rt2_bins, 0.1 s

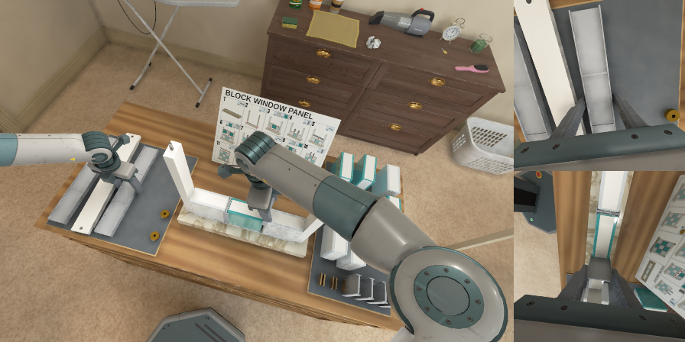R 599 86 223, 8 -23 -97, 94 34 0, 56. L 439 563 22, 0 0 -100, 34 -94 0, 69. Base. Camera 339 32 878, 45 20 -87, 56 -82 10

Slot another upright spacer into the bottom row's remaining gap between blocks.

0 128 128 118 128 128 128 163 128 128 128 128 128 128 118 128 128 128
